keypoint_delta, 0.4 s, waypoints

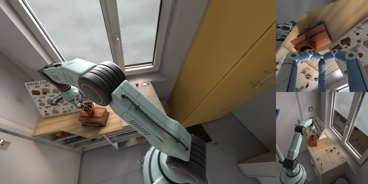R -396 523 344, 2 100 -1, -50 2 87, 10, tips 0 -12 133, 12 6 132, -11 6 132. Base. Camera 733, 0 76 65, 100 0 0

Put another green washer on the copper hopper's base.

R483564490491500507503499491t500507495i490494493m510494493 B500500500
